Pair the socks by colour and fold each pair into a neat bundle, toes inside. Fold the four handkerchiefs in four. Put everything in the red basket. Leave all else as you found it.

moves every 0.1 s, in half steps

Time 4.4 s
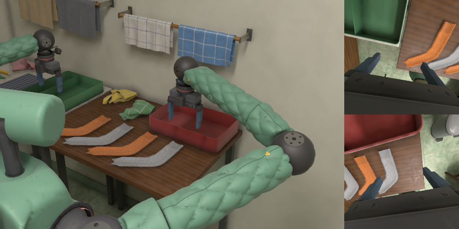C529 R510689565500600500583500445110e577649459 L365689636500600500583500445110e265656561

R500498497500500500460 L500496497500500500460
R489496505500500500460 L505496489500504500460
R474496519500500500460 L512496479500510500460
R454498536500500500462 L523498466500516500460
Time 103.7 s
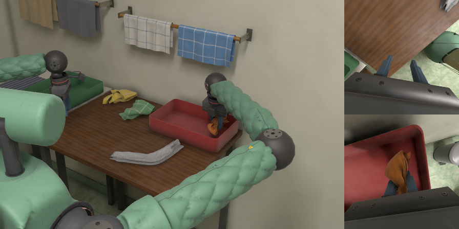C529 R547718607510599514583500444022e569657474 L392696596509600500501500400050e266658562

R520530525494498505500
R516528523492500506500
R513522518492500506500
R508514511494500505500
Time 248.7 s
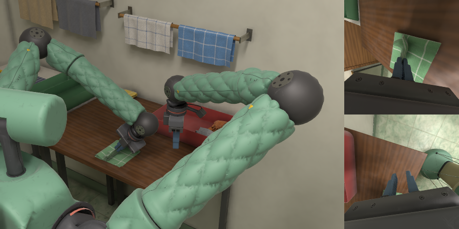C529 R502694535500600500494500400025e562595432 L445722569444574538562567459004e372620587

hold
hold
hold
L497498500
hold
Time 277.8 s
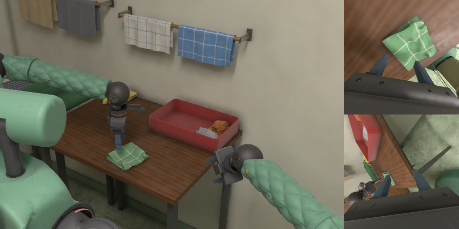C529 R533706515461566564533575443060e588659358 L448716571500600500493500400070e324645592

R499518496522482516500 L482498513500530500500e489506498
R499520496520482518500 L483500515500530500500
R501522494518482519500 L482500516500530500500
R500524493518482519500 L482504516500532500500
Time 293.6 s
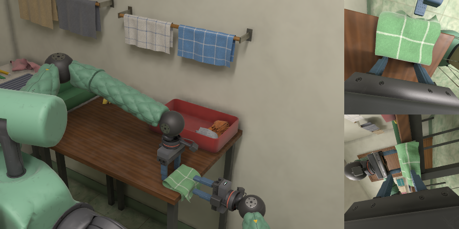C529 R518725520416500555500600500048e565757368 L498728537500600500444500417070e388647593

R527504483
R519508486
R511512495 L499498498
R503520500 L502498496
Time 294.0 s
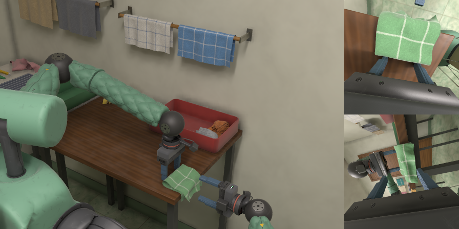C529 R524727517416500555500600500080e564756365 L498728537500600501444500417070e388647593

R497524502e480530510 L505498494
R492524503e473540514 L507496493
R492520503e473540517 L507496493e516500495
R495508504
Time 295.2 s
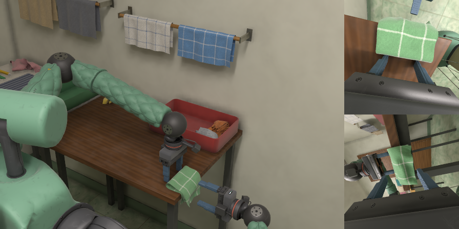C529 R523732518416500555500600500080e559763366 L500728536500600501444500417070e391646593

hold
hold
R494498502
R489498505
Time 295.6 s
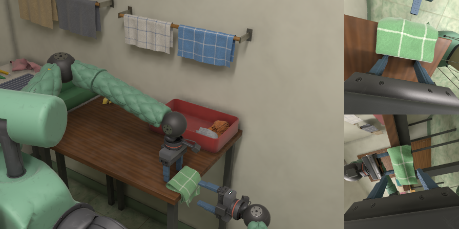C529 R523733518416500555500600500080e559763366 L500728536500600501444500417070e391646593

R487496507
R487496507
R487496507
R487496507
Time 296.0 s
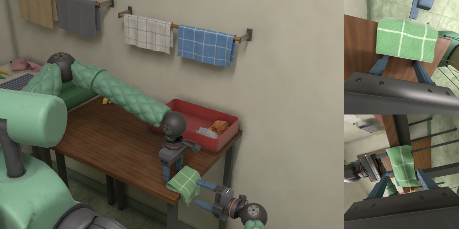C529 R521733519416500555500600500080e559764368 L500728536500600501444500417070e391646593

R487496507
R487496507
R487496507
R489498505
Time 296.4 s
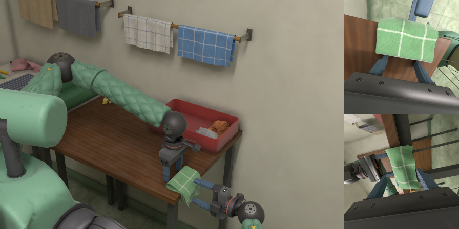C529 R519732521416500555500600500080e559765370 L500728536500600501444500417070e391646593

R488498504
R486498505
R487496507
R487496507
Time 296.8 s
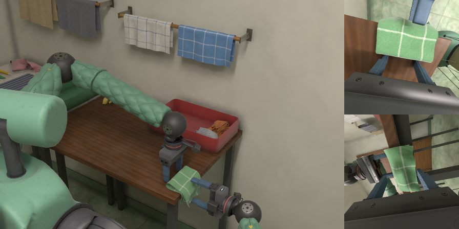C529 R516732522416500555500600500080e559766371 L500728536500600501444500417070e391646593

R489496505
R487498507
R487498507
R487498507
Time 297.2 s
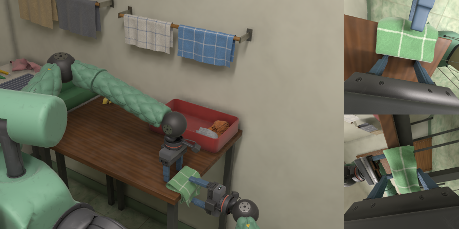C529 R514733524416500555500600500080e558766373 L500728536500600501444500417070e391646593

R487496507
R489496505
R488496504
R488498504
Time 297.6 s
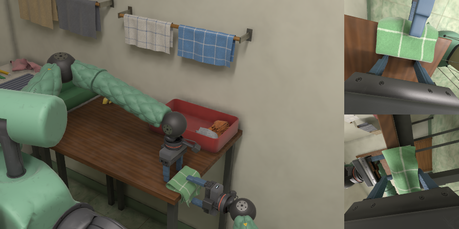C529 R512732525416500555500600500080e558767374 L500728536500600501444500417070e391646593

R491498504
hold
hold
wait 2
R497492500
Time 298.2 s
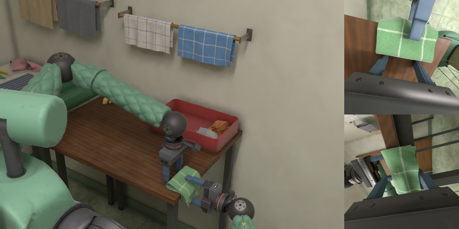C529 R511732526416500555500600500080e558768375 L500728536500600501444500417070e391646593

R499488498
R499484498
R500482497
R505482496
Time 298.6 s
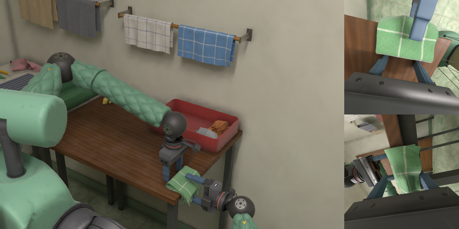C529 R512730525416500555500600500080e559767375 L500728536500600501444500417070e391646593

R508486494
R510490490e505492496
R512492489
R512490489
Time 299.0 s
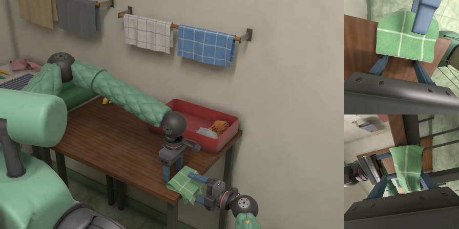C529 R514728524416500555500600500080e560765373 L500728536500600501444500417070e391646593

R510488490
R510486493
R508484494
R505482494
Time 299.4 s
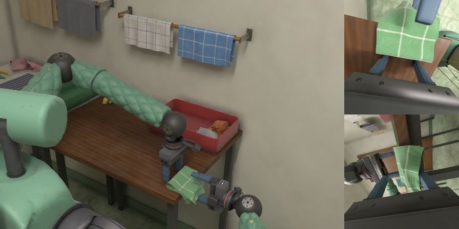C529 R517726522416500555500600500080e561763372 L500728536500600501444500417070e391646593

R504480495
R502480496
R502480496
R502480496
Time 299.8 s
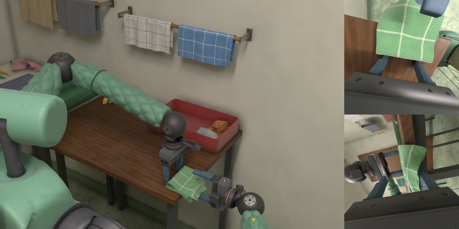C529 R518723521416500555500600500080e562762372 L500728536500600500444500417070e391646593

R500478497
R499480498
R499486498
R499492498
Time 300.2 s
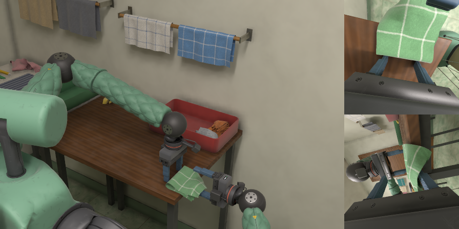C529 R518720521416500555500600500080e563761372 L500728536500600501444500417070e391646593

R497494500
hold
hold
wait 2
R497508500500500500460
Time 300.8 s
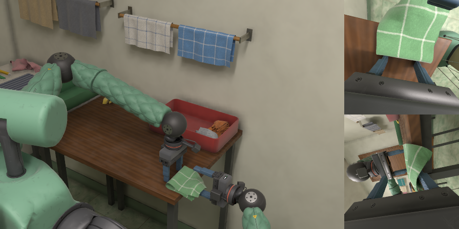C529 R518719521416500555500600500080e563761372 L500728536500600501444500417070e391646593

R496520501500500500460
R494526502500500500460
R494522502500500500469e492510503
R496514501
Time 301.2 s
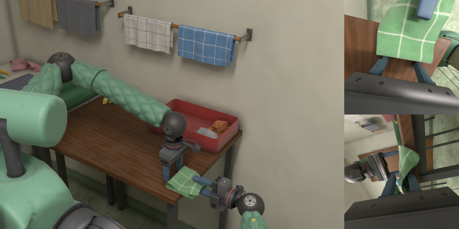C529 R518724521416500555500600500030e562762372 L500728536500600501444500417070e391646593

hold
hold
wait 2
R497502500500500500495
R497504500
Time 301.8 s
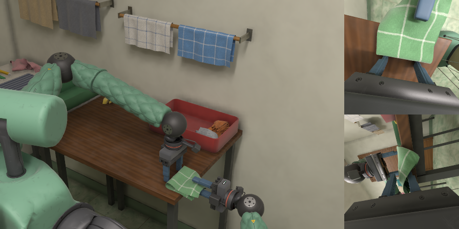C529 R518725522416500555500600500030e561763371 L500728536500600501444500417070e391646593

R496506501
R497506502500500500495
R496506501
R497506500500500500495
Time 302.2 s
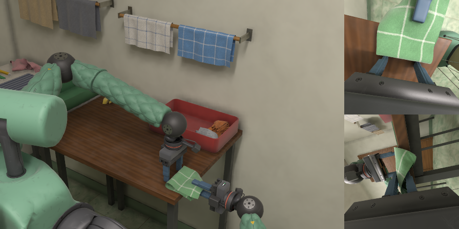C529 R517727522416499555499600500020e561764371 L500728536500600501444500417070e391646593

R497502500
R497498500500500497495
hold
R497496500500500500500
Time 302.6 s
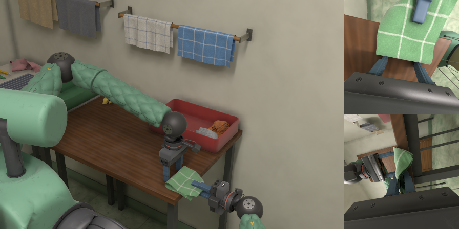C529 R517728522416500555500600500015e561764371 L500728536500600501444500417070e391646593

hold
R500498500500500500495
hold
hold
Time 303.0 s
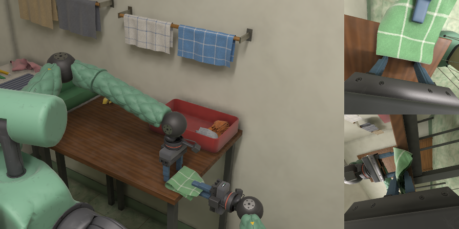C529 R517728522416500555500600500014e560764371 L500728536500600501444500417070e391646593

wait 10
R497494500500500500510
R497492500
R499490498
R502490496
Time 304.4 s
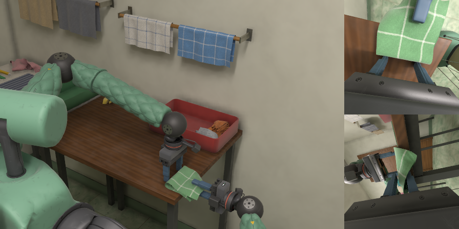C529 R518727522416500555500600500024e561763371 L500728536500600501444500417070e391646593

R504492495
R504496495
R505496494
R507496493
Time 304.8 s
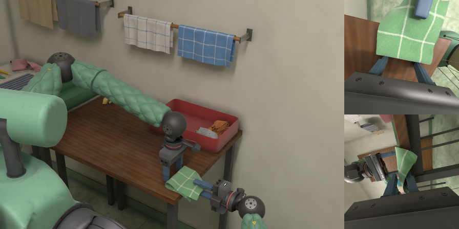C529 R519726521416500555500600500024e561763370 L500728536500600501444500417070e391646593

R505496494
R504498495
hold
hold
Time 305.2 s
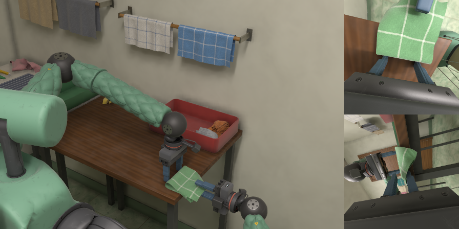C529 R520726520416500555500600500024e561763369 L500728536500600501444500417070e391646593

hold
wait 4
R498498501500500500495
R498500501
R497502500500500500495
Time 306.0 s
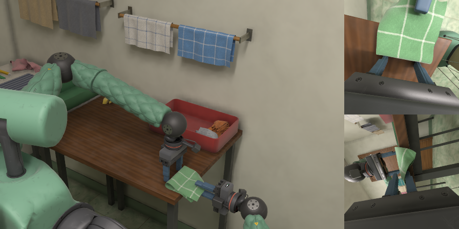C529 R520727520416500555499600500016e561763370 L500728536500600501444500417070e391646593

R499504498500500500495
R499504498500500500495
R497502500500500500495
R497500500500500500497
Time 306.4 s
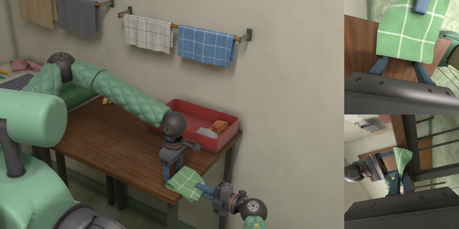C529 R520728520416499555499600500007e560763369 L500728536500600501444500417070e391646593

R497498500502500499497
hold
R497496500499500498497
hold
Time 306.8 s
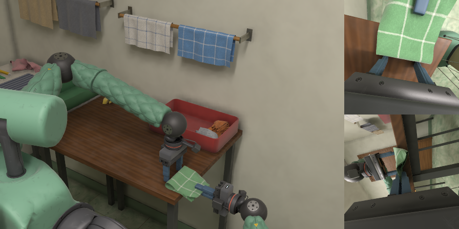C529 R520728520416500555500600500003e560763369 L500728536500600501444500417070e391646593

R497496500500500500500
R497498500500500500504
hold
hold
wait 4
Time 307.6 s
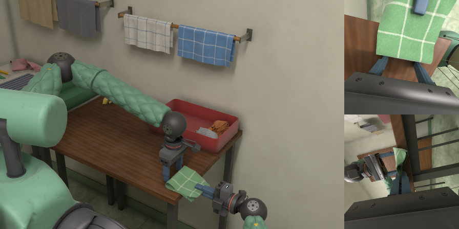C529 R520728520416500555500600500003e560763369 L500728536500600501444500417070e391646593

L479470512
L460444524500498500500
L446434534502494499500
R496496498 L443446534500490500500e433478506
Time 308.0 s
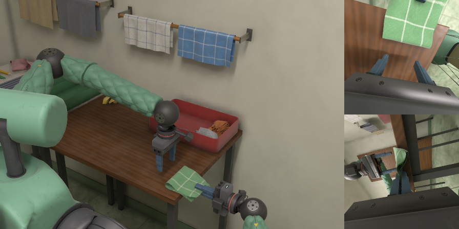C529 R520728520416500555500600500003e560763369 L492718541500600501447501415070e381642594

L444454535500486500500
L445456540500484500500
L443458541500484500500
L440458543500482500500e431490500
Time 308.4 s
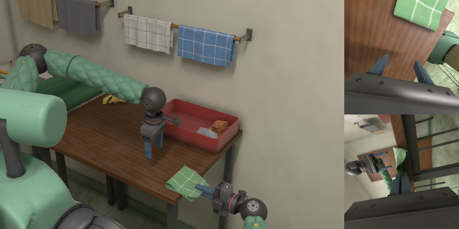C529 R520728520416500555500600500003e560763369 L482711548500600501455501411070e366639594

L438460545500482500500e427488498
L436462548500482500500
L436466551500482500500
L434470552500482500500
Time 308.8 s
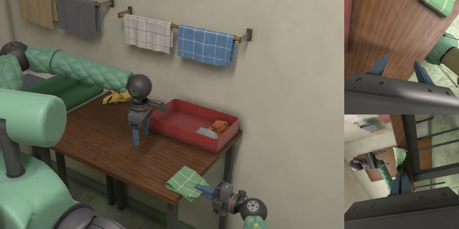C529 R520728520416500555500600500003e560763369 L469703558500600501467501405070e349637594

L433474554501482502500e426504494
L432478556501482502500e427504491
L427484560500480500500e423510489
L431490558500482500500e426518489
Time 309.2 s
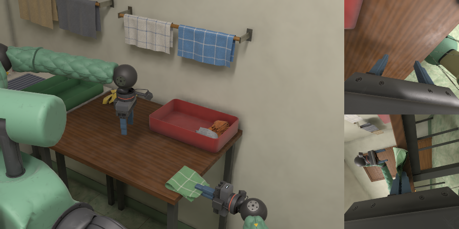C529 R520728520416500555500600500003e560763369 L454699572500600501482501402070e331638592

L454492536500490500500
L484496512
hold
hold
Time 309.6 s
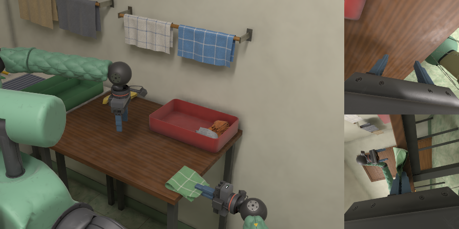C529 R520728520416500555500600500003e560763369 L450699575500600501485501401070e325639590

hold
hold
R496490501498500497500 L484494509500496500480
R494484502495500489500 L471492521500490497500
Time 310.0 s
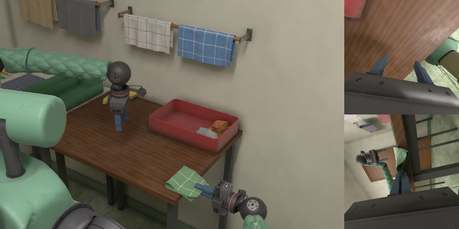C529 R520727520416502555501600498003e561763369 L448698576500600501487501401070e324639590

R491474504490500483500e543450516 L456490534499486496500
R489468508486500478500 L446488541501482494500
R487464509485500476500 L442486547501480494500e438514483
R485462511485500476500 L442486547501480494500
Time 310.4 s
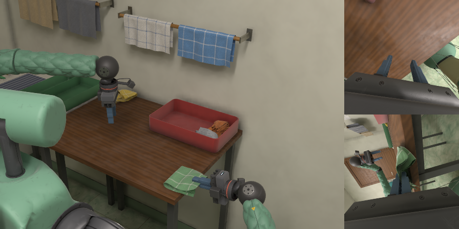C529 R518721522418520553517598489003e571751373 L438696585504600501500501400050e311642587

R487464509484502477500 L445486547499480496500
R485466511484500477500 L447488546499480496500
R484464512485500476500 L451488545501480494500
R483464515485500476500 L454490543501480494500e458514483
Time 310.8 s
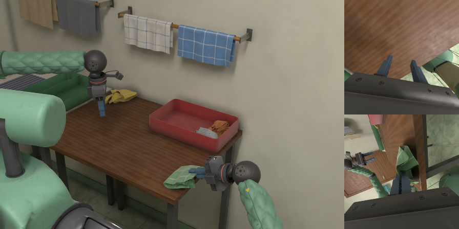C529 R515715524422537551531593480003e579739380 L429694594507600501512501401050e299647583

R482462516484500475500 L454490543501480494500e464514484
R482464516483500473500 L456490542503480493500e463512483
R482460520482500471500 L457490543504478492500
R482460523482500471500 L458490545504478492500
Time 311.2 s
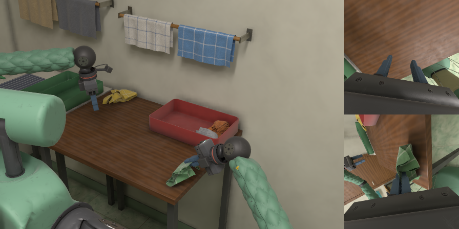C529 R512708528431557545547582469003e585729395 L420693603511599504527501404050e289649578

R480458527482500471500 L458492545504480492500
R481458531482500471500 L460492544504480492500
R480458534482500471500 L463492544504478492500
R481460536482500471500 L466492542504478492500
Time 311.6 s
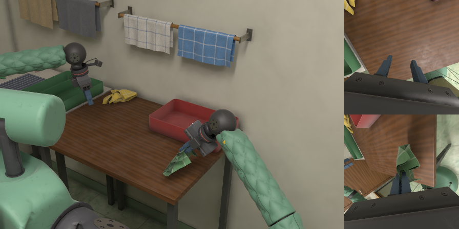C529 R507699536447577535564564458003e587719416 L411692614517598509543501410050e282654574

R483460537481500470500 L468492541504478492500
R483464537482500471500 L473492537504480492500
R482466540482500471500 L477492534504478492500e490502493
R483470542483500473500 L481494531505478494500
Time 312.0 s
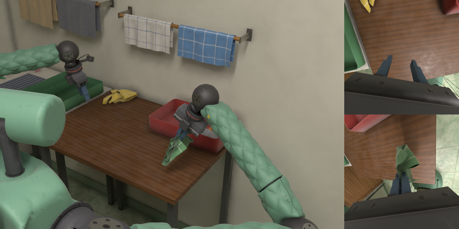C529 R504693544462589525574546451003e586706439 L405691621520597513555500416050e277656571

R482474543486500478500 L483494527505482494500
R481478546490500483500e477452578 L484496526505486494500
R481478553492500486500e482432565 L486496525506486495500
R482476557492500489500e478428565 L488494524505486496500
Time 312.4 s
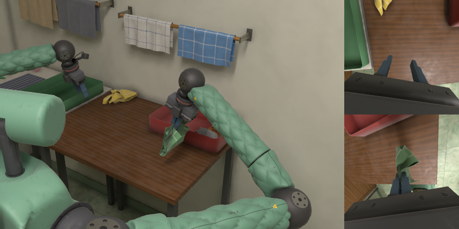C529 R500688556476596516580529447003e581693455 L402691628522595520565501424050e274658569

R483476562492500489500e472432567 L489494523505486496500
R484480566493500487500e468428565 L490496524506486495500e504498502
R485480568493500487500e464432566 L489498523506486495500e501504502
R486482569493500487500e459430566 L489496523506486495500
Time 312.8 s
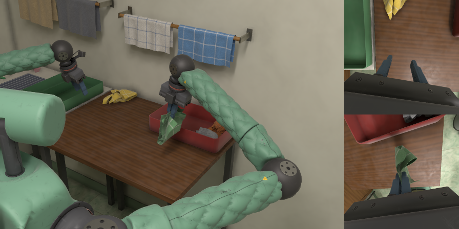C529 R496685570484598510582519446003e576677468 L399691634523594526573501431050e273658568

R488482568493500487500e455430564 L492496520505488494500
R489482570492500486500e449432566 L494496519505488494500
R490488569493500487500e445432564 L493496515505486496500
R490488569493500487500e443434561 L495492514506486495500
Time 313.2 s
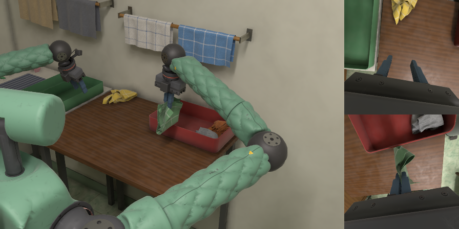C529 R494683583492600504583509445003e566662480 L398691638523592531578501438050e272659568

R494490564493500487500e442440557 L495496511506486495500
R493492562493500487500e438442557 L495496511506488495500
R493494562e443460551 L499496508505492496500
R495496561 L497496507
